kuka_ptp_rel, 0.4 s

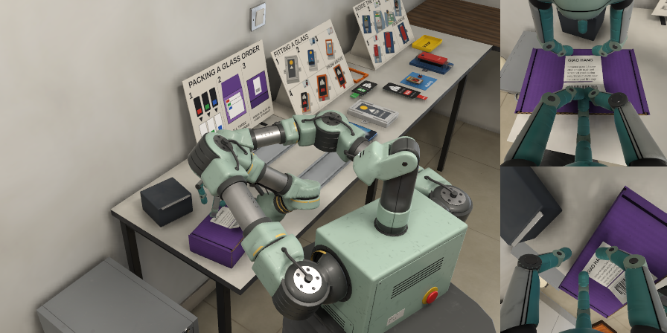R joints 99 -4 -96 70 -117 93 20, 559 126 96, 21 11 -97, -86 -44 -24, 43, tips 0 -30 147, 25 15 147, -26 15 147. L joints 112 3 -119 127 -154 120 51, 467 76 89, 66 35 -67, 70 -61 37, 0, tips 0 8 146, 6 -2 144, -8 -5 146. Torso joints 257. Base. Camera -509 704 1134, 67 -44 -60, -55 -83 0

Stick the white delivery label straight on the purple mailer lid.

R: PTP_REL {A1 -0.85, A2 -0.01, A3 -0.39, A4 -0.04, A5 -0.36, A6 -0.76, A7 0.38}
R: GRIP(43.2)
L: PTP_REL {A1 -0.03, A2 0.03, A3 -0.01, A4 -0.06, A5 -0.01, A6 -0.05, A7 -0.05}
